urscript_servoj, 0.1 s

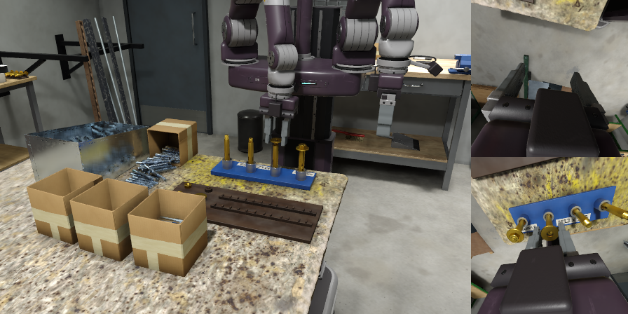R joints -39 34 18 108 -7 22 45, 347 31 127, 1 -5 -100, 1 -100 5, 35. L joints 20 26 3 120 0 31 -109, 388 306 214, 0 0 -100, -100 0 0, 94. Torso joints 896. Base. Camera 1328 311 509, -85 -35 -39, -37 93 -2
servoj([-0.6794, 0.5977, 0.3058, 1.8797, -0.1150, 0.3784, 0.7795]) # right
rq_move(160) # right
servoj([0.3406, 0.4547, 0.0548, 2.0953, 0.0036, 0.5328, -1.9096]) # left
rq_move(1) # left
set_torso([0.896])
set_base([0.000, 0.000, 0.0000])

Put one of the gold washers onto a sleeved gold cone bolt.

servoj([-0.6754, 0.6088, 0.3113, 1.8737, -0.1173, 0.3661, 0.7783]) # right
rq_move(187) # right
set_base([0.000, 0.000, -0.0002])
